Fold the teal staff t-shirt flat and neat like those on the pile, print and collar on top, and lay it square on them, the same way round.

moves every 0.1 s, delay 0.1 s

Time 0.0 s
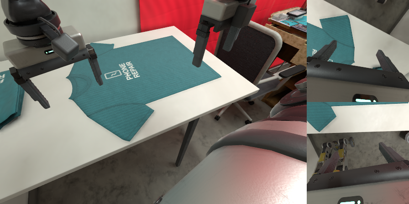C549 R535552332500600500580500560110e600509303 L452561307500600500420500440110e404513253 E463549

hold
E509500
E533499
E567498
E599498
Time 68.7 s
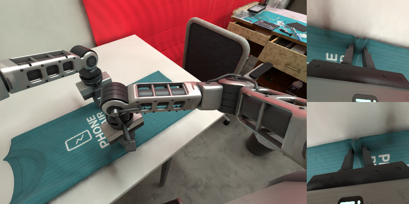C550 R475617302500600500420500440024e547567310 L446617343500600500580500560024e412541282 E484550

R501503500499500500497 L500502499500500500497
hold
R500503500500500499497 L499502500499500500497
hold
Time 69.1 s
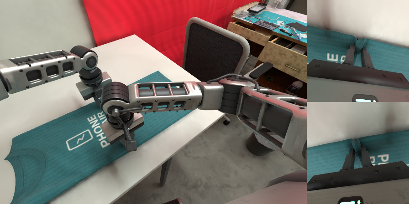C550 R475617302499600500420499440019e547568310 L446617343500600501580499559019e412541282 E484550

R500503500500500500497 L500503500500500500497
hold
R501503500499500500497
hold
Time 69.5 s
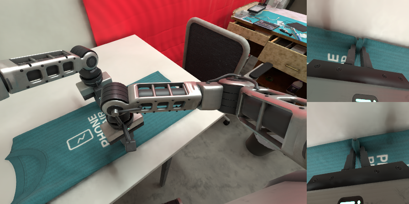C550 R475617302500600501420500440014e547567310 L446617343500600501581500559014e412541282 E484550

R501503500500500500497
hold
hold
hold
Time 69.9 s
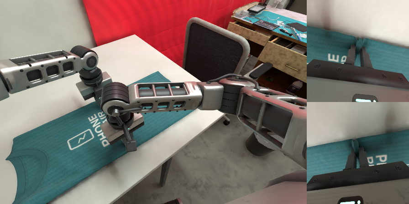C550 R475617302499600500420500440009e547568310 L446617343500600501581500559014e412541282 E484550

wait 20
L499502500499500500493
L499502500499500500493
L500503500500500500494
L500502499500500500494
L499502499500500500495
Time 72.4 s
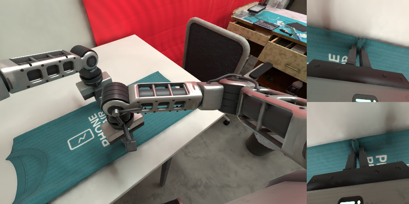C550 R475617302499600500420500440009e547568310 L446617343500600500581500559010e412541282 E484550

L499503500500500500495
L499502500500500500495
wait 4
R501501500 L499501500
R501499500 L499498500
R501495500500501499500 L500494500
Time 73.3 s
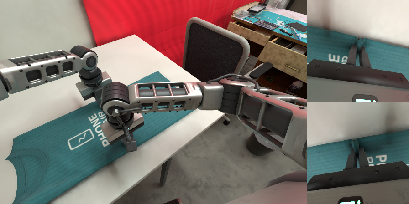C550 R475617302499600500420500440009e547567310 L446617343500600501581499559010e412541282 E484550

R501490500 L500490501
R501486500500500499500 L501486501500500499500
R502483501 L502483501
R502480501501500499500e497486508 L502480501501500499500
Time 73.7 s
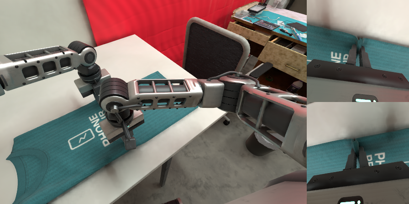C550 R476613302500600500419501441009e547566311 L446613343501600500580499559010e411539282 E484550

R502477502501500498500e497478511 L502477502502500498500e493486500
R502476502501499497500e496474512 L502476502
R503476502502500498500e497473511 L502476502501500498500
R504477502502500498500e498472510 L503477502502500497500
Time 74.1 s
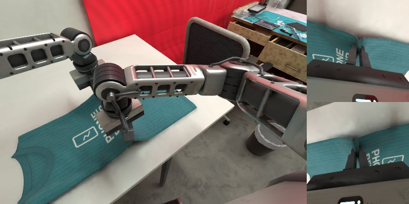C550 R477603303503600502420503440009e546557315 L447603343503600502580497559010e409534282 E484550

R504477503502500497500e497471509 L503476503502500497500
R503476503502500497500e496470508 L504476503502500497500
R504476503502500496500e497470507 L505477503502500497500
R504476503502500496500e495469505 L504477503503500497500
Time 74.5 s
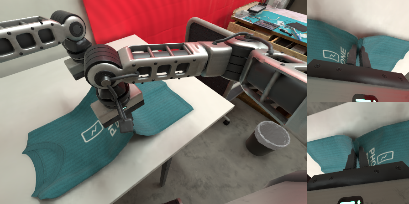C550 R478593304506600505420508441009e544545319 L448593344507600505580492559010e407529281 E484550

R504476503502500496500e498470504 L504476504503500496500
R505476503503500496500e496469502 L505476504503500495500
R505477504503500496500e497467501 L505476504503500495500e497496499
R505477504503500496500e498467499 L505477504503500496500e497492498
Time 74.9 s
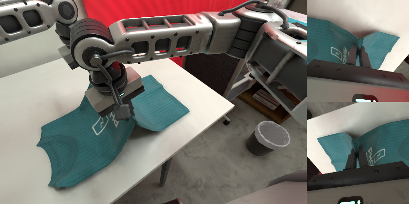C550 R480582305512599509421515441009e543531320 L450582346512599509579485559010e405525280 E484550

R505477504503500496500e499468498 L505478504503500496500
R505477503503500495500e497468496 L506477504504500495500
R505476504503500495500e498468495 L505476504504500495500
R505476504503500495500e497468493 L505476504504500495500
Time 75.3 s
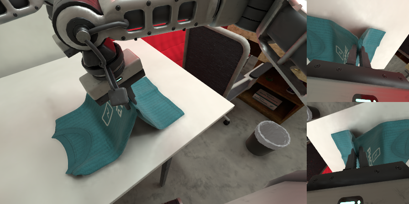C550 R482572307518597514422523442009e542517319 L452572348519597513578477558010e404522279 E484550

R506477504503500495500e499469492 L506477504503500495500
R506477504504499495500e499469490 L506477504504499495500
R507477505504499495500e500470489 L505476504504499495500
R507476505504499495500e500471488 L505477503504499494500
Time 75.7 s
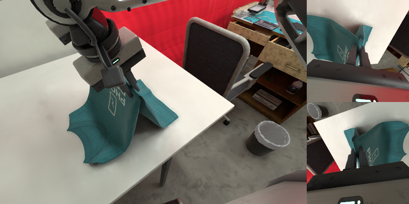C550 R485562309525595519424531443009e541503316 L455562349525595519576469557010e403519278 E484550

R508477505504499494500e500472487 L506477504504499494500
R508477505504498494500e500473485 L506477504505498494500
R508477505504498495500e501474484 L505477503505498495500
R508477505504498495500e501474483 L505477503504498495500
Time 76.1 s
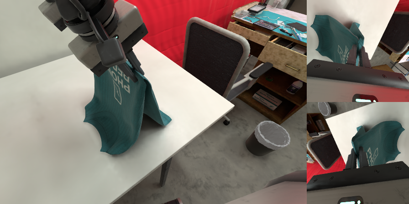C550 R488551311532591525428541444009e541491310 L457551351533591525572459556010e402516277 E484550

R508477505505498494500e500475483 L506476503504498494500
R508477505505498495500e501477482 L505477503505498494500
R508477505504497495500e502478481 L504477503505497495500
R509477505504497495500e503479480 L505477502504497495500
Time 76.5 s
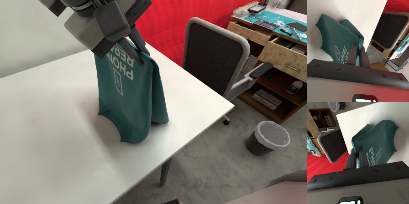C550 R492541314538587532433550445008e541480302 L459541352539586532566450555009e401513276 E484550

R509477506504497495500e503480480 L505477502504497495500
R508479505504497496500e503482480 L504480501504497496500
R506482504503497496500e502484481 L503483501503497496500
R505486503502497497500e502489487 L502486501503497497500
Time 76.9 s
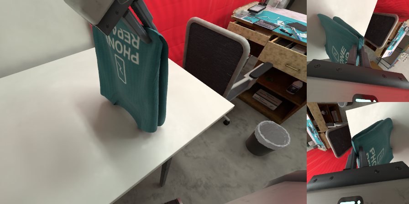C550 R496532316542582539440558445008e543471294 L461532353542582539561443555009e401511274 E484550

R504489503502498498500 L501488501503497497500
R504493502502499498500 L501492501
R502495502 L501496500
L501498500
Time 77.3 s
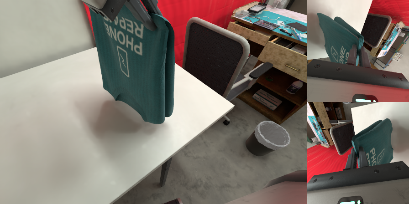C550 R498527317544579543443561445008e544468290 L462527353544579543556438555009e400509274 E484550

hold
hold
hold
hold
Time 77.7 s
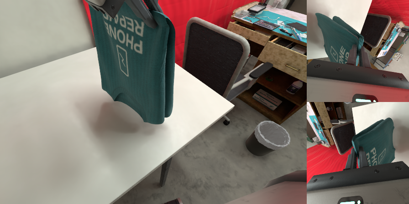C550 R498526317544579543444562445008e544468290 L462526353544579543556439555009e401509274 E484550

hold
hold
hold
hold
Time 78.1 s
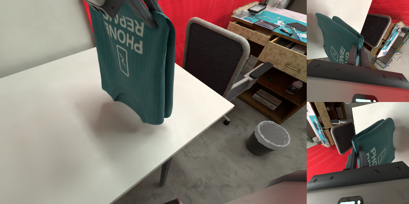C550 R498526317544579543444562445008e544468290 L462526353544579543557439555009e401509274 E484550

hold
hold
hold
hold
